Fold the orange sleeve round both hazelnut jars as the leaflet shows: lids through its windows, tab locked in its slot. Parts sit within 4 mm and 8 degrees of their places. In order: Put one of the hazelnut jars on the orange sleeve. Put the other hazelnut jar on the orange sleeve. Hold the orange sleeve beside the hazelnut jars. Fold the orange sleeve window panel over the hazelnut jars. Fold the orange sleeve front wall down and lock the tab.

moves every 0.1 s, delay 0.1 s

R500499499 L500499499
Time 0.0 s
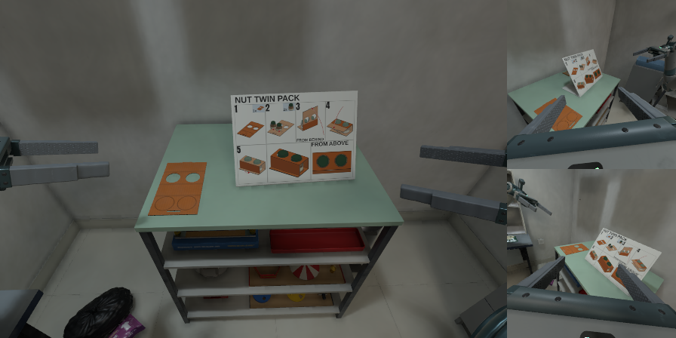C540 R570572337427529562564497577128e628627258 L425569344579534551559478423128e349601250

R500498499 L500498499
R500494499e500494500 L500494499e500495501
R500487499e500488500 L500488499e500489500
R500480498e499481500 L500480498e500481500
R500474498e500476501 L500474498e500476500
R500469498e502471503 L500469498e500472502
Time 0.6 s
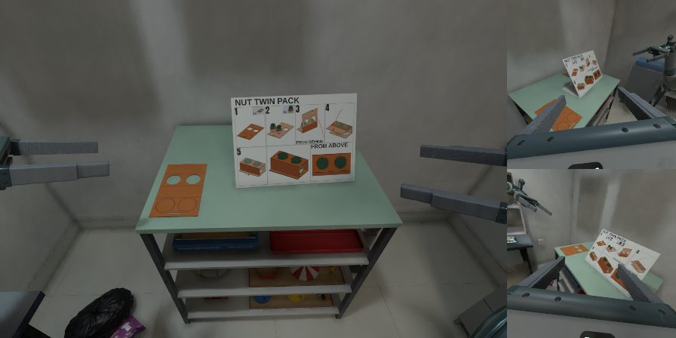C540 R570572337427530562564497577128e628627258 L425569344579534551559478423128e349601250

R500467499e504468503 L500467499e500470503
R500467499e504469503 L500467499e500470503
R500470499e502471502 L500469499e500471502
R500471499e501472501 L500471499e500473501
R500473499e499474500 L500474499e500474500
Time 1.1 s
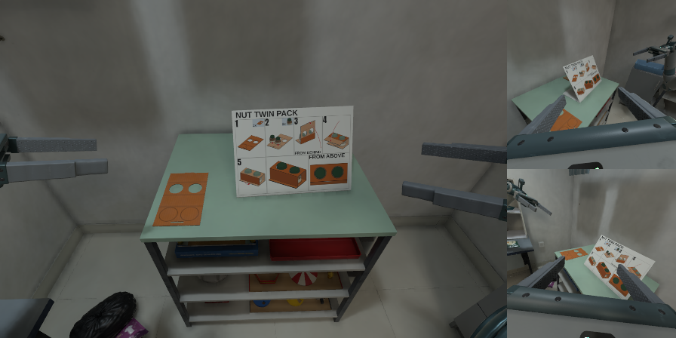C540 R570570337427530562564497577128e629626259 L425567344579534551559478423128e349600251

R500473499e499474500 L500473499e500474500
R500473498e499474500 L500473499e500474500
R500472498e500473501 L500471498e500473501
R500473498e500474500 L500473498e500474500
R500473499e500474500 L500473498e500474500
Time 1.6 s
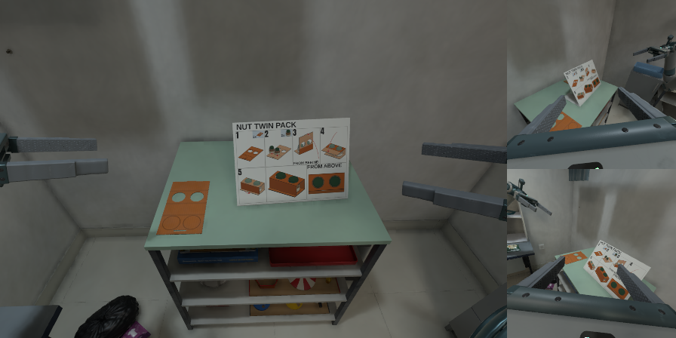C540 R570570337427530562564497577128e629626259 L425567344579534551559478423128e349600251

R499473499e500474500 L500474499e501475500
R499472499e500473501 L500472499e501474501
R500472499e500473500 L500472499e501474501
R500472499e500472500 L500472499e500473500
R500472498e500472500 L500472498e500473500
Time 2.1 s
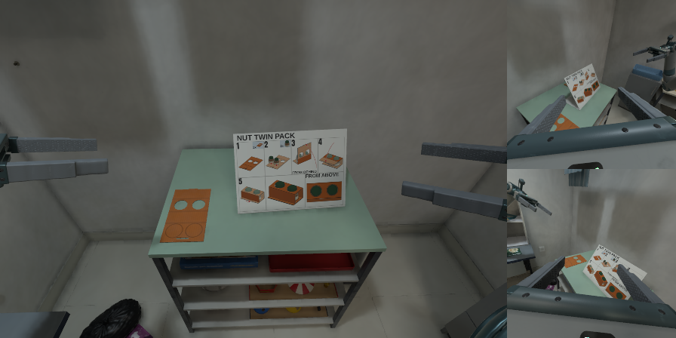C540 R570570337427530562564497577128e629626259 L426567344579534551559478423128e349600251

R500472498e500473500 L500473498e500473500
R500476498e497476499 L499476498e501475499
R500481499e495481497 L499481499e501479498
R500488499e496488497 L500488499e501487498
hold
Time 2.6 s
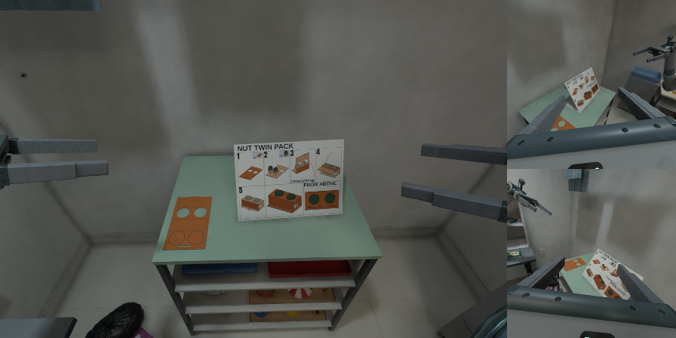C540 R570571337427530562564497577128e628627258 L425568344579534551559478423128e349601250

hold
hold
hold
B506499506
B517497516
B529495527
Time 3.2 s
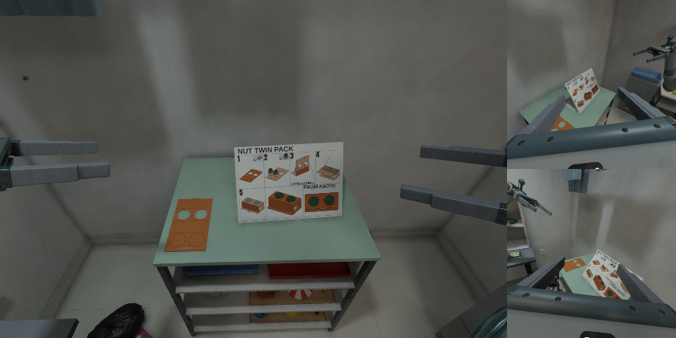C540 R570572337427529562564497577128e627627258 L426569344579534551559478423128e349602251

B540494536
B549493545
B555493551
B558492555
B560492555
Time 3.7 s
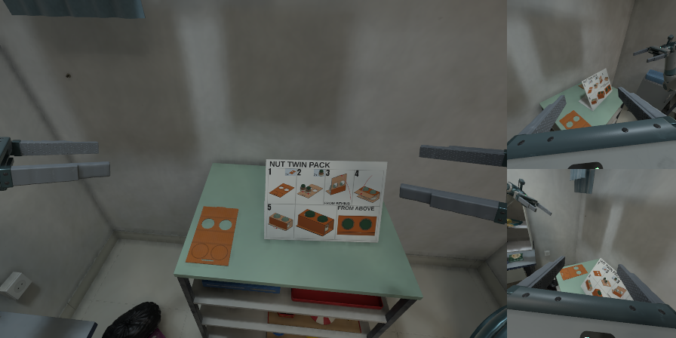C540 R570572337427529562564497577128e627627258 L425569344579534551560478423128e349601250

B558492554
B554493550
B547494544
B538495536
B526496526
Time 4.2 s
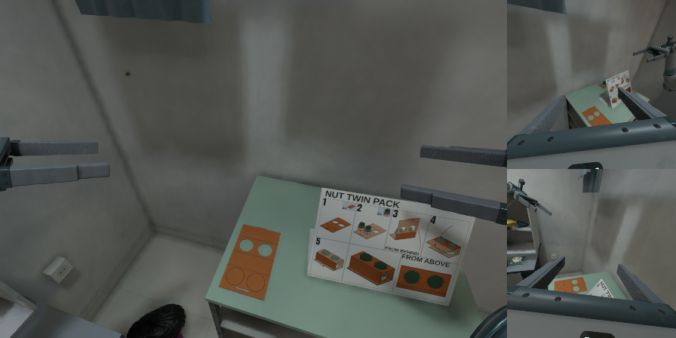C540 R570572337427530562564497577128e628627256 L426569343579534551559477423128e349601248

B514497514
L501497495
hold
hold
hold
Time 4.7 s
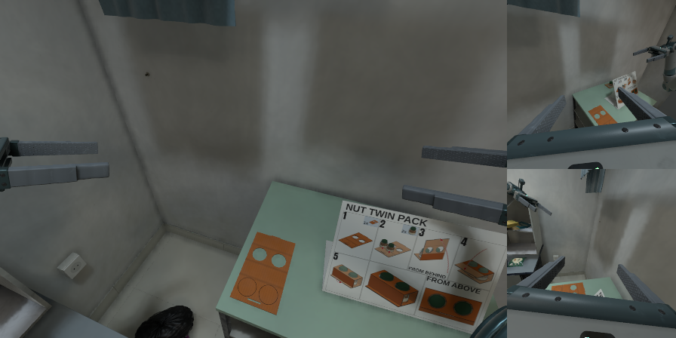C540 R571572336427529562564497577128e628627257 L426569343579534551559478423128e349601249

hold
hold
hold
hold
R495493502498498503460
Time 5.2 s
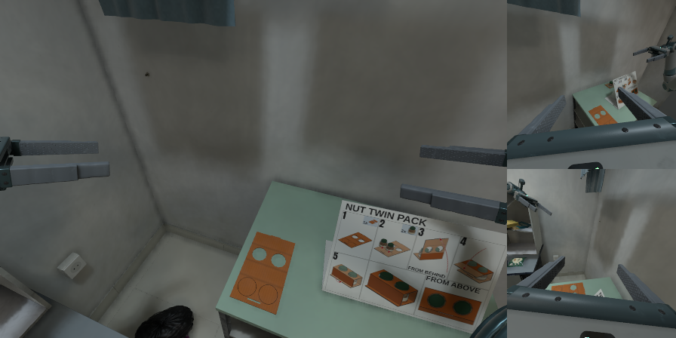C540 R570572337427530562564497577128e628627257 L425569344579534551559478423128e349601249

R487487509495496507460
R475475520491493514460
R465465528488490519478
R457456534485487524500
R454451537483486526500
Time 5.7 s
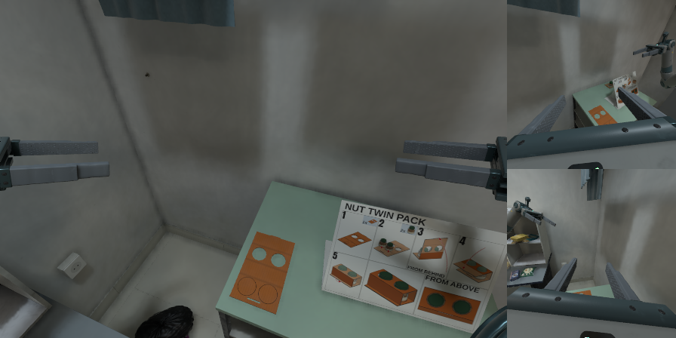C540 R564565343419524554558512581070e632622266 L425569344579534551559478423128e349601250

R452449539483485528500
R452447539483486528500
R453447540482486528500
R454446540482486528500
R455447540482486528500e485475557
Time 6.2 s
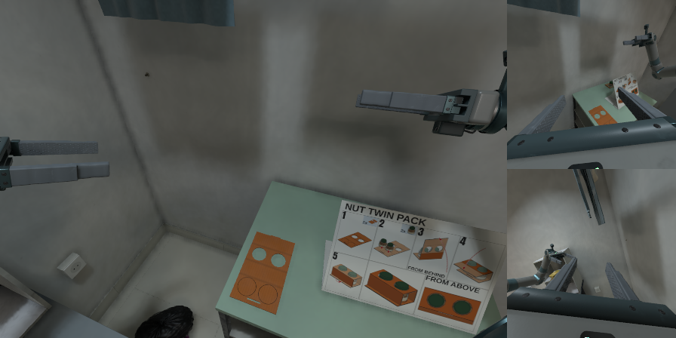C540 R544544360405501531527550582070e635608290 L425569344579534551559478423128e349601250

R456448539483486528500e484474553
R460455541482489527500e477483549
R465466543480493525500e469497544
R472487544476498521500
R478507545472503518500
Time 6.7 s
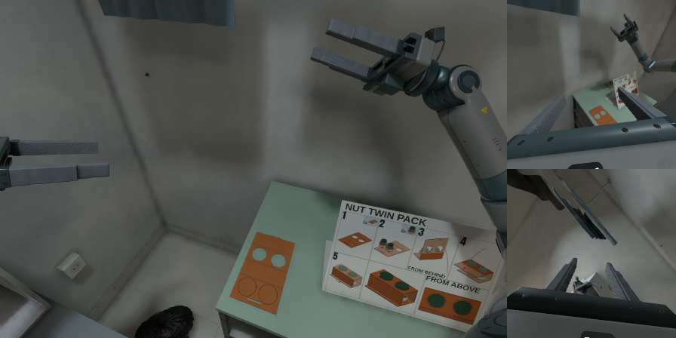C540 R526525377406469516488573567070e627600312 L426569343579534551559478423128e349601249

R485525546469507514500
R490537546468510512500
R492543546467511510500
R491546546466511510500
R491547547466511510500
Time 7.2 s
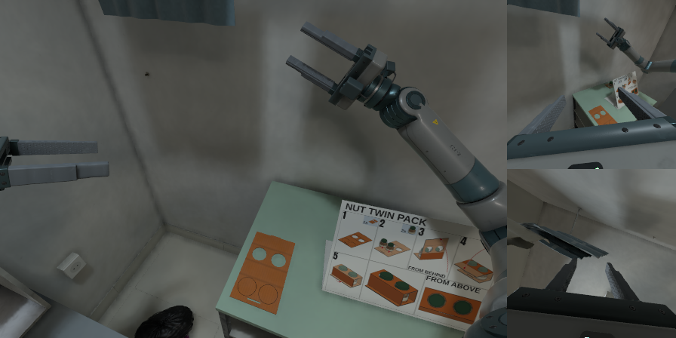C540 R519534398416462539474591533070e625600314 L426569343579534551559478423128e349601249

R491548547466511510500
R493549546466511509500
R494550545466511509500
R496551543466511507500
R499552539467512505500
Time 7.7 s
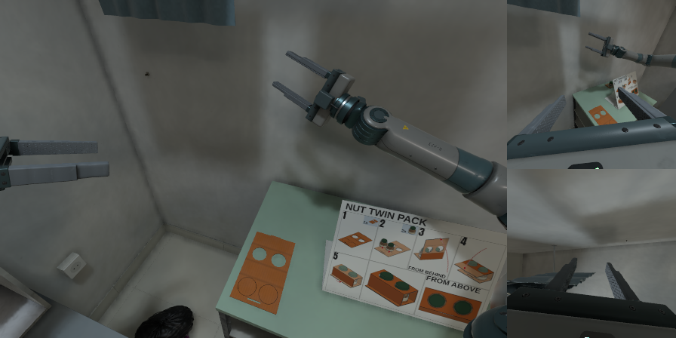C540 R516554418429476566461592492070e629585320 L426569343579534551559478423128e349601249

R508551530468513500500
R518551518470513493500
R532550505473513485500
R543551494475513479500
R549551488475513476500
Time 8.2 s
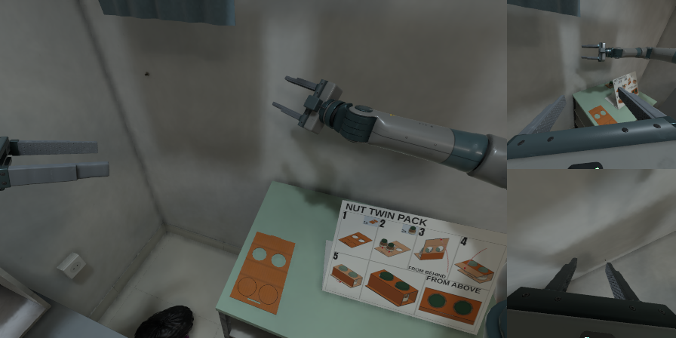C540 R520576430443509582457582461070e628568325 L426569343579534551559478423128e349601249

R551551485475513475500
R550550484475512475500
R551550483475512474500
R551548482475512474500
R551547482476513474500
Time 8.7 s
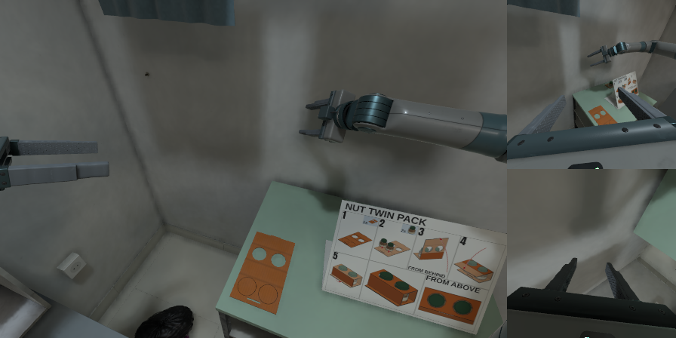C540 R542597425470554579476575439070e632557323 L426569343579534551559478423128e349601249

R552545482476513475500e484493518
R552545481476513475500
R552543481476513475500
R552542480476513474500
R552541481477513474500
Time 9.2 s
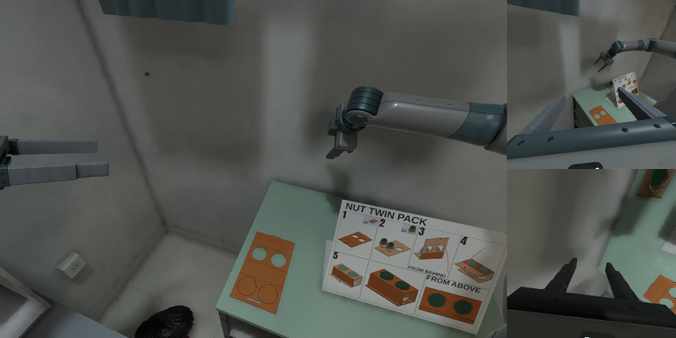C540 R564617417507583556487556418070e627554328 L426568343579534551559478423128e349601249

R552540480477513474500
R552540480477514475500e467506527
R552539479477514475500e462509529
R551537480477513474500
R550536480477513474500
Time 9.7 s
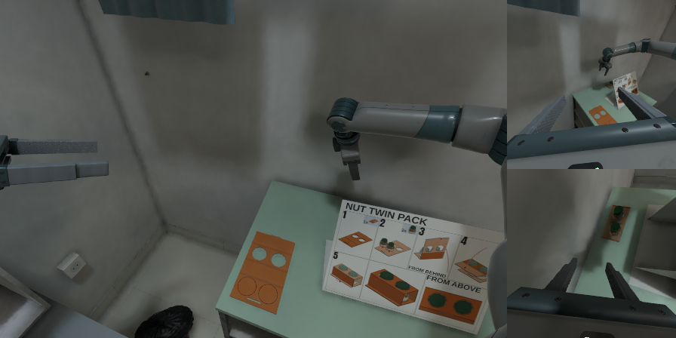C540 R586635408546587520486530405070e616556338 L426568343579534551559478423128e349601249

R548535480478512475500
R545533481479511477500
R536526485483509481500
R526519489488507486500
R514510493494504491500
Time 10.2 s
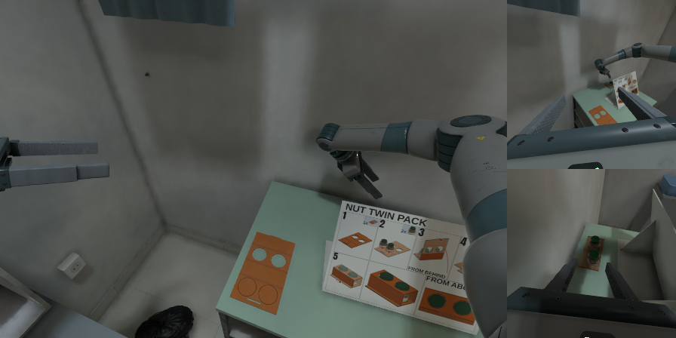C540 R606650400573567484475504403070e601567347 L426569343579534551559478423128e349601249

L500499498
hold
hold
hold
hold
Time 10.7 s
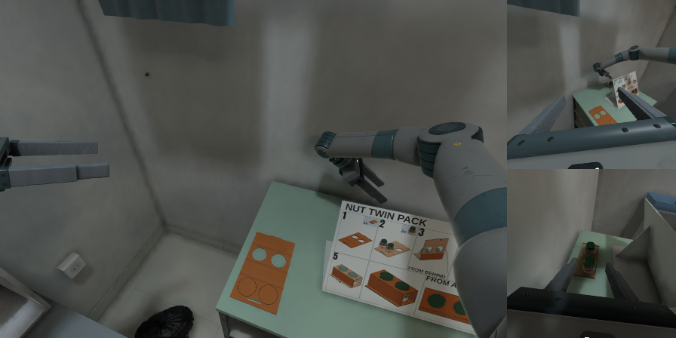C540 R610652399577560478472500404070e596571349 L426569343579534551559478423128e349601249

hold
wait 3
R503504497
R507511496
R515522494
R522532493
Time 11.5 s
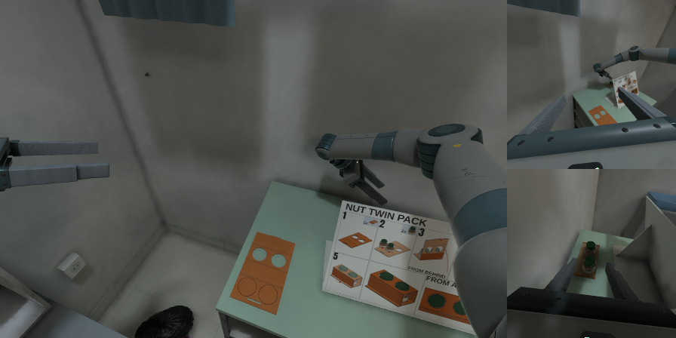C540 R611655398577560478472500404070e596572348 L426569343579534551559478423128e349601249

R528539492e499520495
R531541491e499522495
R533539491e500521494
R534536490500499501500
R532530490
